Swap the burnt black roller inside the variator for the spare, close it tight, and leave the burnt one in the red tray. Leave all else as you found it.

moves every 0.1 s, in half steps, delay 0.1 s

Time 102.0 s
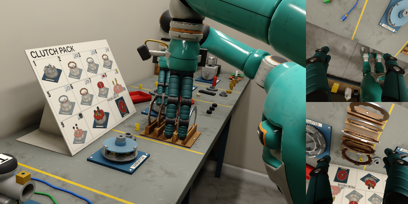C518 R515571487500600500495500400126t500425646i512574647m488574647e548525554 L515553387500600500506500600126t500575645i512426647m488426647e559511328

hold
Lt500499500i500501500m500501500
R500482500 L492502514500512500500t500491500i500509500m500509500
R500454500 L478504538500530500500t500488500i500512500m500512500
R511436513 L461504562500542500500t500489500i500511500m500511500
R527434532t500501500i500499500m500499500 L450506580500546500500t500492500i500511500m500511500
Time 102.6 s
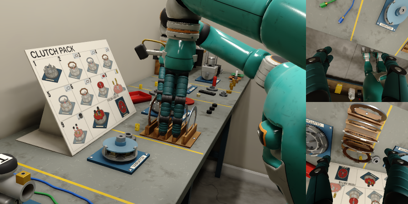C518 R516564487500600500495500400126t500425646i512574647m488574647e549522554 L512553393500600500520500598112t500565646i512436647m488436647e553510334

R545450551t500509500i500491500m500491500 L448508590500550500500t500493500i500511500m500511500
R559472565t500512500i500488500m500488500 L447508592499556502500t500494500i500511500m500511500e439492583
R566484571t500511500i500489500m500489500 L447508592499560502500t500494500i500511500m500511500e447494585
R566488573t500508499i500490499m500490499 L447508592502560501500t500494500i500511500m500511500
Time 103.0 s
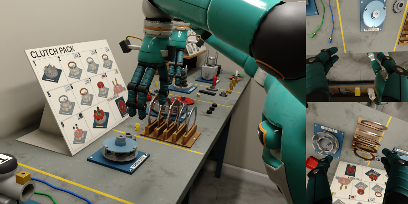C518 R526555500499600500495500400111t500435646i512563647m488563647e562520565 L500555412500600499557500582091t500557646i512449647m488449647e539508352

R556490562501500498500t500506500i500489500m500489500 L448518588502560501500t500493500i500511500m500511500
R542492546t500506500i500489500m500489500 L450532582499560502500t500492500i500511500m500511500
R524496527t500506500i500488500m500488500 L459556564499558502500t500491500i500512500m500512500
R510498511t500507500i500489500m500489500 L473582540500554500500t500491500i500512500m500512500
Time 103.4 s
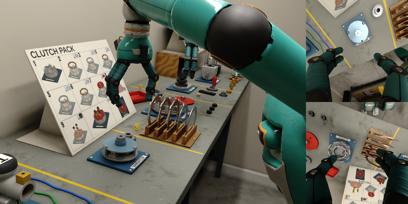C518 R537553511499600500495500400093t500442646i512552647m488552647e573521572 L491559429500600500585500553072t500550646i512460647m488460647e531511367

Rt500508500i500489500m500489500 L486586523502548501500t500491500i500511500m500511500e480538513
Rt500508500i500488500m500488500 L493570513502544501500t500490500i500506500m500506500
Rt500509500i500488500m500488500 L497542505501532502500t500489500i500504500m500504500
Rt500509500i500488500m500488500 L499518502t500488500
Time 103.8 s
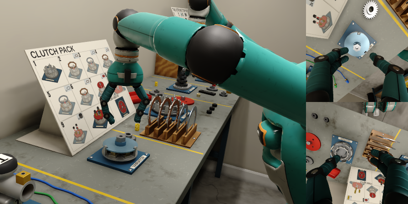C518 R538553512500600500495500400068t500452646i512537647m488537647e575521573 L487577436500600500599500515047t500537646i512473647m488473647e526521372

Rt500509500i500488500m500488500 L500502500500502500500t500495499i500506499m500506499
Rt500511500i500487500m500487500 Lt500484495i500514496m500514496
Rt500512500i500488500m500488500 Lt500497500i500500499m500500499
Rt500512500i500494500m500494500 L500500500i500496501m500496501
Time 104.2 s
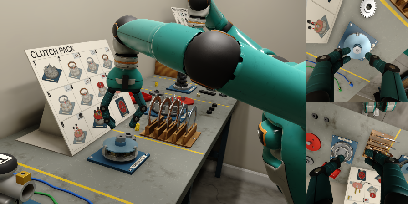C518 R538553512500600500495500400042t500464646i512523647m488523647e575521573 L487578436500600500599500512024t500523644i512482645m488482645e526521372

Rt500513500i500496500m500496500
Rt500513500
Rt500506498i500493498m500493498 Lt500501500
Rt500500499i500499500m500499500
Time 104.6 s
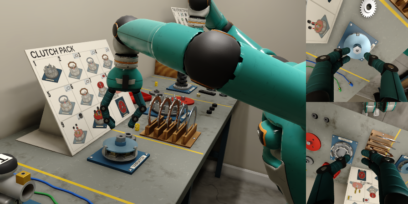C518 R538553512500600500495500400021t500479646i512517647m488517647e575521573 L487578436500600500599500512033t500526646i512476647m488476647e526521372

Rt500502500 L501508498500522500500
L501520498500556500500
Ri500501500m500501500 L501526498500584500500t500499500
L501524498500598500500
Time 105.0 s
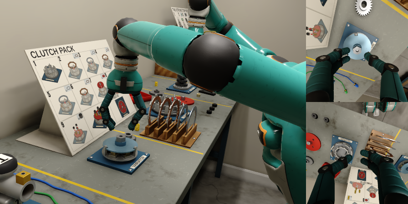C518 R538553512500600500495500400018t500481645i512516647m488516647e575521573 L487581436500600500599500484034t500526646i512475647m488475647e525524371

L501520498500600500500e497514495
L500518500500592500500
L500516500500564500500
L502516501500528500500t500499500i500501500m500501500
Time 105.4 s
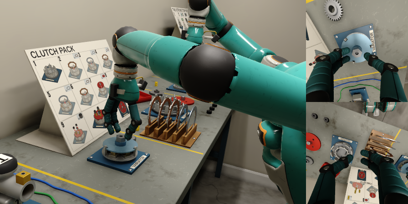C518 R538553512500600500495500400017t500482646i512516647m488516647e575521573 L487585436500600500565500424033t500525646i512475647m488475647e524528370

L500512500t500494500i500510500m500510500
Li500511500m500511500
Lt500494500i500506500m500506500
Lt500494500i500501500m500504500
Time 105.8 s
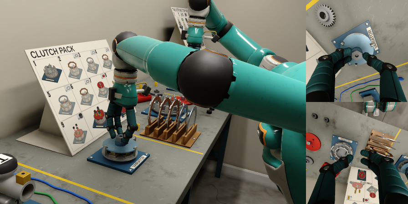C518 R538553512500600500495500400017t500482646i512516647m488516647e575521573 L487587436500600500560500420021t500520646i512482647m488483647e524529370

Lt500492497i500507497m500506497
Lt500480491i500517493m500516493
Lt500471483i500526488m500524488
Lt500473486i500524490m500521491
Lt500473485i500524489m500522490
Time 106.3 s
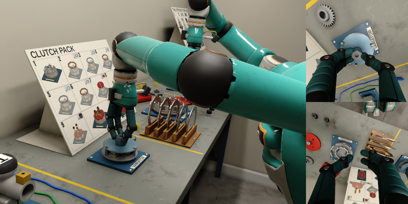C518 R538553512500600500495500400017t500482646i512516647m488516647e575521573 L487588436500600500560500420015t500517645i512484646m488485646e524529370

Lt500472485i500524489m500523490
hold
hold
L500498500500458500500
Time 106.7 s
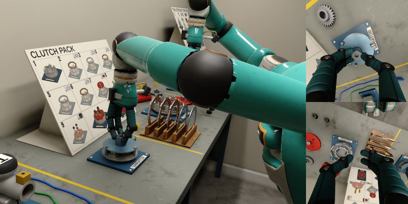C518 R538553512500600500495500400017t500482646i512516647m488516647e575521573 L487588436500600501560501420015t500517645i512485646m488486646e524529370

L500498500500416500500
L499498502500400500500t500473486i500523490m500521491
L499498502500406500500e503486505
L500498500500440500500
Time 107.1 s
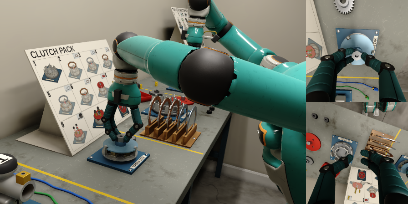C518 R538553512500600500495500400017t500482646i512516647m488516647e575521573 L487587436500600500595501467015t500517645i512485646m488486646e524528370

Lt500474487i500522491m500520491
hold
Lt500475487
L498498499500492500500t500481491i500516493m500515494
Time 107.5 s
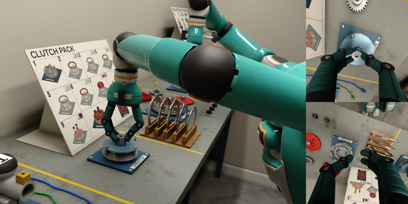C518 R538553512500600500495500400017t500482646i512516647m488516647e575521573 L487587436499600500599501484015t500517645i512484647m488486646e525526370

L498498499500454500500t500493497i500506498m500505498
L500498500500412500500t500499500i500501500m500500501
L500498500500394500500t500499500i500501500m500500501e503486505
L500500500500390500500i500501500m500501500
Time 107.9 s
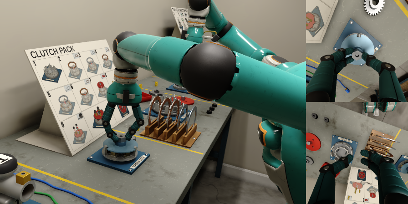C518 R538553512500600500495500400017t500482646i512516647m488516647e575521573 L487587436499600500592501538019t500520646i512483647m488485647e525525371

L500500500500390500500m500501499
L499500502502390501500t500497499e505482503
L499500502502390501500t500496499i500502499
L500500500500390500500m500502499
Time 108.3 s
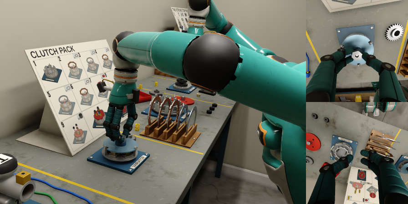C518 R538553512500600500495500400017t500482646i512516647m488516647e574521573 L487587436500600500534500594019t500520646i512483647m488484647e526521372

R500500500 L500500500500390500500t500495498m500503499
L500500500500390500500i500503499
L500500500500390500500t500495498e505484505
L500500500500390500500t500494498m500504499
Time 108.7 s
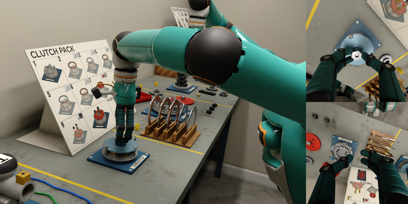C518 R538553512500600500495500400017t500482646i512516647m488516647e575521573 L487587436500600500463500593018t500519645i512483647m488484647e526520372

L500500500500390500500e507482504
L500500500500390500500t500494498i500504499
L500500500500390500500
L502500501500390500500t500493498m500504499e508478508
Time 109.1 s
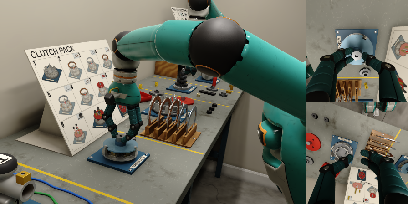C518 R538553512500600500495500400017t500482646i512516647m488516647e575521573 L487587436500600500403500525018t500519645i512483647m488485647e528515374

L502500501500390500500i500505498m500505498
L502498501500390500500
L502500501502390501500t500492497
L502500501500390500500
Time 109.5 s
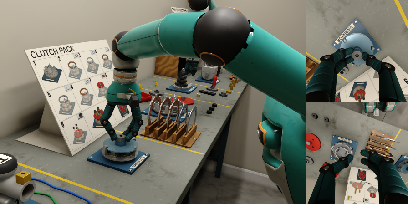C518 R538553512500600500495500400017t500482646i512516647m488516647e575521573 L487587436500600500416500446017t500519646i512484647m488486646e529511376

L502498501500390500500t500491497e511476515
L502498501500390500500i500505499
L502498501500390500500t500491497
L501500502501398498500t500495497i500500499m500499499
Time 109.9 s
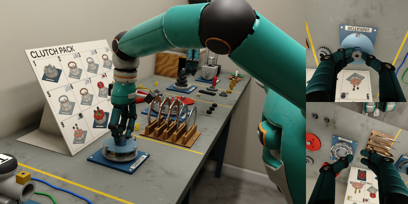C518 R538553512500600500495500400017t500482646i512516647m488516647e575521573 L487587436500600500484500401017t500519645i512484647m488486646e532506379

L501500502500436500500t500500498i500495499m500492500
L501498502500476500500t500502498i500494499m500490500
Lt500503499i500494499m500491500
Lt500503499i500496500m500495500
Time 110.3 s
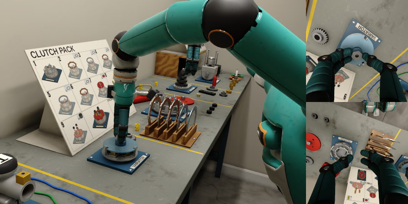C518 R538553512500600500495500400017t500482646i512516647m488516647e575521573 L487587436500600500513500401027t500522644i512479646m488477646e532505380

Lt500503500i500497501m500498501
Lt500503501m500500501
hold
Lt500501501
Lt500500501
hold
L500500500500508500500
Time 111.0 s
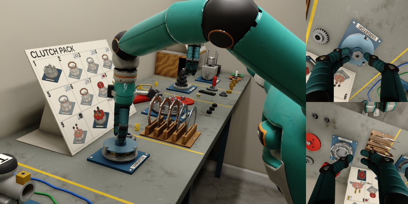C518 R538553512500600500495500400017t500482646i512516647m488516647e575521573 L487587436500600500513500401033t500525645i512475647m488476647e532505380

L500500500500548500500
L500500500500590500500e495512488
L501502498500608500500
L501500498500610500500
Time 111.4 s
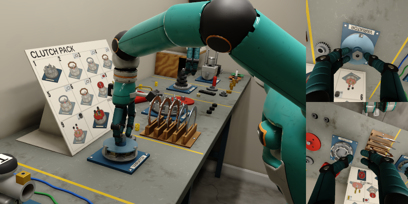C518 R538553512500600500495500400017t500482646i512516647m488516647e575521573 L487587436500600500458500409032t500525645i512475647m488476647e531508378

L500500500500610500500
L500500500500612500500
L500500500500612500500
L500500500500612500500e494516492
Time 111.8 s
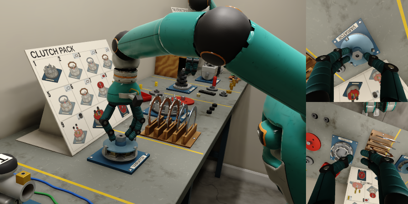C518 R538553512500600500495500400017t500482646i512516647m488516647e575521573 L487587436500600500404500471032t500525645i512475647m488476647e529513375

L500500500500612500500
L500500500500612500500
L501502498500612500500e496514493
L500502500500612500500
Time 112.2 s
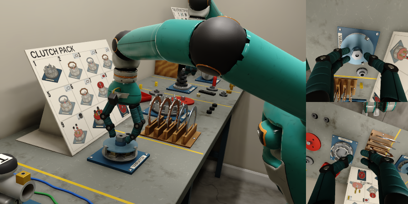C518 R538553512500600500495500400017t500482646i512516647m488516647e575521573 L487587436500600500415500552032t500525645i512475647m488476647e528516373

L500498500500612500500
L498500499500612500500
L500502500500612500500
L500500500500612500500e497510497
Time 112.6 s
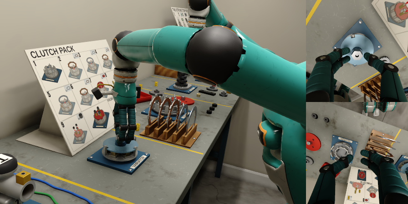C518 R538553512500600500495500400017t500482646i512516647m488516647e575521573 L487587436500600500483500599032t500525645i512475647m488476647e526521372

L500500500500612500500
L500500500500612500500
L501502498500612500500
L500498500500612500500e499508496
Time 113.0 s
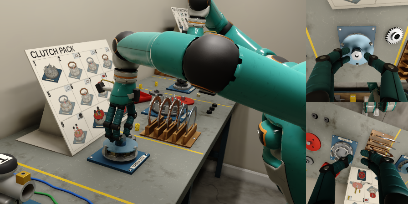C518 R538553512500600500495500400017t500482646i512516647m488516647e575521573 L487587436500600500563500578032t500525645i512475647m488476647e525524371

L500500500500612500500
L500500500500612500500
L500500500500612500500
L498500499500612500500t500497500i500503500m500503500e498506499
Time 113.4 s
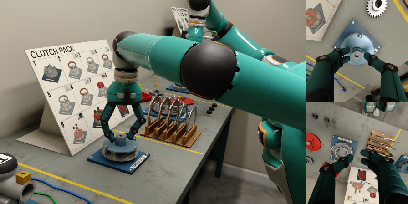C518 R538553512500600500495500400017t500482646i512516647m488516647e575521573 L487587436500600500600500505032t500525645i512475647m488476647e525526370

L500500500498612499500t500493498i500506498m500506498
L500500500498604499500t500497500i500503500m500504500
L500502500500566500500t500496500i500504500m500505500
L500500500i500503501
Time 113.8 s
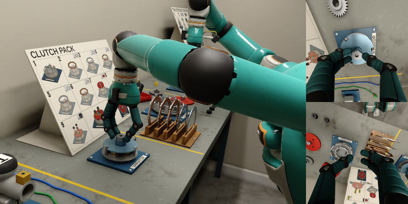C518 R538553512500600500495500400017t500482646i512516647m488516647e575521573 L487587436500600500579500439023t500521645i512480646m488481646e524528370

Lt500497500i500504500m500503500
Lt500490496i500507497m500508497
L500500500500500500500t500478490i500516493m500517493
Lt500472485i500521491m500522490
Lt500474486i500519492m500519491
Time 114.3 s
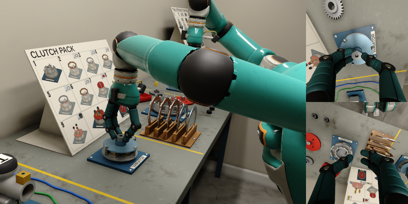C518 R538553512500600500495500400017t500482646i512516647m488516647e575521573 L487587436500600500578500438016t500517644i512484645m488485645e524528370

Lt500475487i500519492m500519492
Lt500476488i500518493
Lm500518493
L498498501500492500500
L498498501500450500500
L499498502500406500500t500477489i500517493m500517493
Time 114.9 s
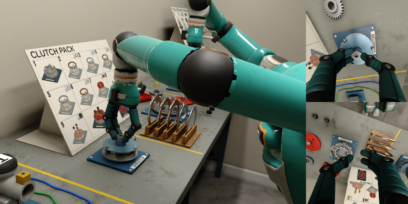C518 R538553512500600500495500400017t500482646i512516647m488516647e575521573 L487587436500600500583500444015t500517644i512484645m488485645e524528370

L499498502500386500500t500478490i500516494e503486503
L498498499500380500500m500516494
L498498499500378500500t500479490i500515494
L498498499500380500500m500515494e506482502
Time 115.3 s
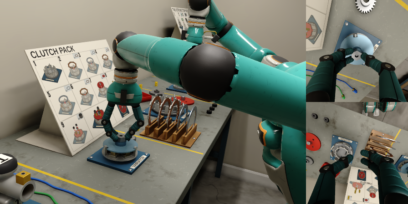C518 R538553512500600500495500400017t500482646i512516647m488516647e575521573 L487587436500600500597500524015t500517644i512484645m488485646e525525371

L498498499500380500500t500480491i500514495m500514494
L498498499499380502500
L498498499499380502500t500481491i500513495
L498498499500380500500t500481492m500513495e504482507
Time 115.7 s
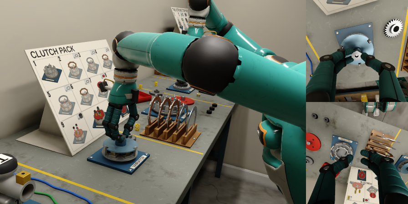C518 R538553512500600500495500400017t500482646i512516647m488516647e575521573 L487587436500600500551500586015t500517644i512484646m488485646e526523371

L499498498500380500500
L501498498500382500500t500482492
L501498498500382500500i500512495e506478508
L501498498500382500500
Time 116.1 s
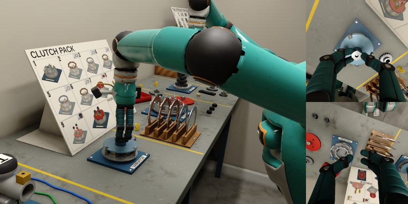C518 R538553512500600500495500400017t500482646i512516647m488516647e575521573 L487587436500600500455500589016t500517645i512484646m488485646e527518373

L501498498500380500500t500483493i500512496m500512496
L500498500500380500500i500511496
L502498501500382500500
L502498501500382500500m500512495e508478510
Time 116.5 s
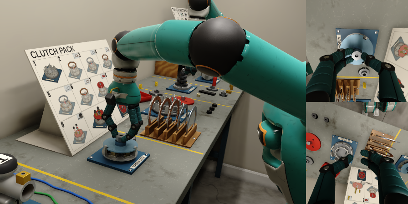C518 R538553512500600500495500400017t500482646i512516647m488516647e575521573 L487587436500600500402500520016t500517645i512484646m488485646e528515374

L502498501500382500500t500484493i500511496m500511495
L502498501500380500500t500485494i500510497m500510496
L502498501500382500500e509476513
L502498501500382500500
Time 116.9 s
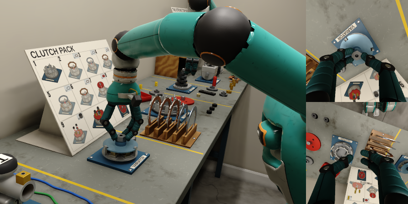C518 R538553512500600500495500400017t500482646i512516647m488516647e575521573 L487587436500600500423500436016t500518645i512484646m488485646e530510376

L501498502500382500500
L501498502500390500500t500488495i500507497m500507497
L501498502500430500500t500496498i500502499m500502499
Lt500501500i500499500m500499500
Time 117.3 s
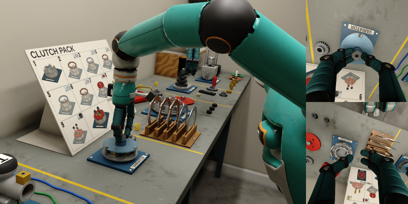C518 R538553512500600500495500400017t500482646i512516647m488516647e575521573 L487587436500600500495500400017t500518645i512484646m488485646e532506379

Lt500502500i500498500m500498500
Lt500502500i500496500m500497500
L502500501t500503500i500495500m500496500
Lt500504500i500495500m500494500
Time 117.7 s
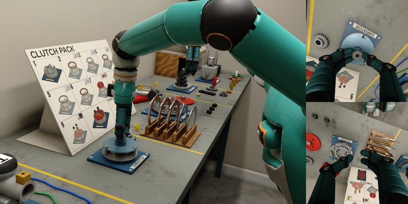C518 R538553512500600500495500400017t500482646i512516647m488516647e575521573 L487587436500600500499500400023t500522645i512481646m488482646e532506379

Lt500504500
Lt500502500m500496500
hold
hold
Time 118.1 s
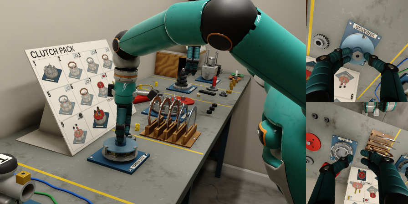C518 R538553512500600500495500400017t500482646i512516647m488516647e575521573 L487587436500600500499500400032t500525645i512477646m488476646e532506379

hold
L500500500500548500500
L500500500500596500500e495514488
L499502498500614500500
L499500498500616500500
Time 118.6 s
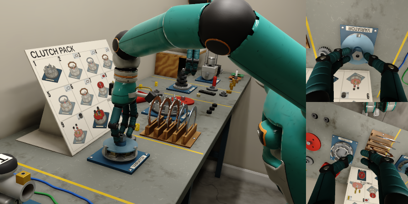C518 R538553512500600500495500400017t500482646i512516647m488516647e575521573 L487587436500600500445500417032t500525645i512477646m488476646e530509377

L500500500500616500500
L500500500500616500500
L500500500500616500500e494516492
L500500500500618500500
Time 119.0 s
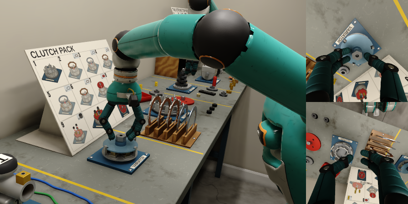C518 R538553512500600500495500400017t500482646i512516647m488516647e575521573 L487587436500600500401500489032t500525645i512477646m488476646e529513374

L500500500500616500500
L500500500500616500500
L500500500500616500500e495514497
L500500500500616500500
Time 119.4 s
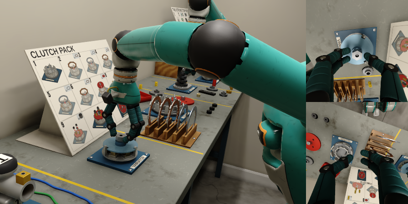C518 R538553512500600500495500400017t500482646i512516647m488516647e575521573 L487587436500600500428500570032t500525645i512477646m488476646e527517373

L500500500500616500500
L500500500500616500500
L500500500499616502500e497510497
L500500500499616502500
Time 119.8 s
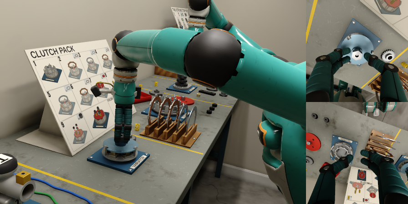C518 R538553512500600500495500400017t500482646i512516647m488516647e575521573 L487587436500600500508500600032t500525645i512477646m488476646e526521372

L500500500500618500500
L501502498499616498500
L499500498498616499500e496512499
L500500500500616500500
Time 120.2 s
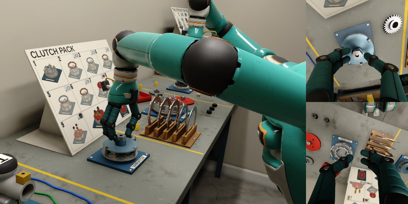C518 R538553512500600500495500400017t500482646i512516647m488516647e575521573 L487587436500600500582500557032t500525645i512477646m488476646e525524371

L499500502500616500500
L500502500500616500500t500497500i500502500m500502500e499508496
L500500500500618500500t500492498i500505499m500505499
L500498500500610500500t500497500i500502500m500502500
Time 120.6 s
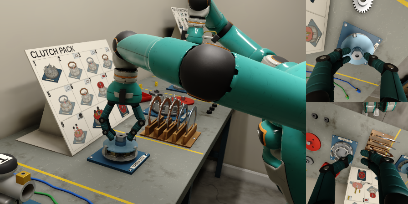C518 R538553512500600500495500400017t500482646i512516647m488516647e575521573 L487587436499600500596501473027t500522645i512478646m488478646e525527370

L500500500500568500500t500496501i500503501m500503501
Lt500502501i500503501m500503501
Lm500504500
Lt500494498i500504499m500504499
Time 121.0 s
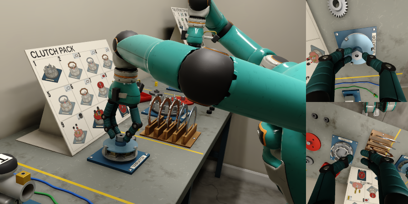C518 R538553512500600500495500400017t500482646i512516647m488516647e575521573 L487587436499600500584501446023t500521646i512482647m488481647e524528370

Lt500481493i500512496m500512496
Lt500471486i500520491m500519491
Lt500472486i500520491m500519491
Lt500475488i500519492m500517493
Lt500477489i500517493m500515494
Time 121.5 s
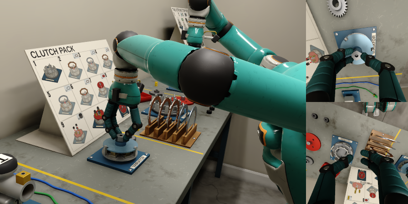C518 R538553512500600500495500400017t500482646i512516647m488516647e575521573 L487587436500600500584501446015t500517644i512484646m488485645e524528370

Lt500479490
Lt500479491i500516494m500514495
Lt500480491i500515494m500513495
L498498501500492500500
L498498501500452500500t500481492i500514495m500512496
L499498502500406500500
L498498501500384500500e506482502
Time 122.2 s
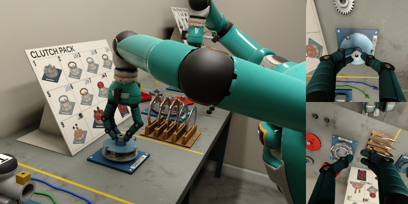C518 R538553512500600500495500400017t500482646i512516647m488516647e575521573 L487587436500600500598500478016t500517645i512484646m488485646e524527370

L498500499500380500500t500482492m500511496
L498500499500380500500t500483493i500513495
L498500499500380500500i500512495m500510496
L498500499499380502500t500484494i500511496e505482503
